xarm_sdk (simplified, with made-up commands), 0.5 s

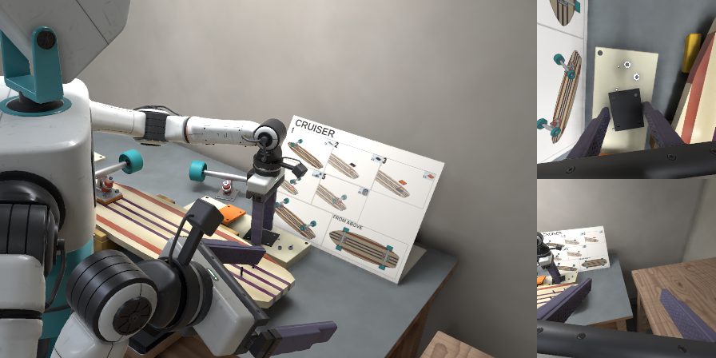R 365 -339 333, 81 41 -43, 36 -91 -19, 128. L 530 236 43, 1 0 -100, -64 -77 0, 63. Base. Camera 151 -827 748, 30 84 -44, 95 -30 8
right.set_servo_cartesian([365.3, -339.2, 333.4, -156.5, -62.1, 0.7])
right.set_gripper_position(850)
left.set_servo_cartesian([530.4, 235.8, 42.6, -180.0, -0.4, -39.4])
left.set_gripper_position(417)
base.move(0.0, 0.0, 0.0)

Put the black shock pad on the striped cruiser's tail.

left.set_servo_cartesian([529.5, 235.8, 38.7, -180.0, -0.4, -39.5])
left.set_gripper_position(397)
base.move(-0.1, 0.0, 0.0)
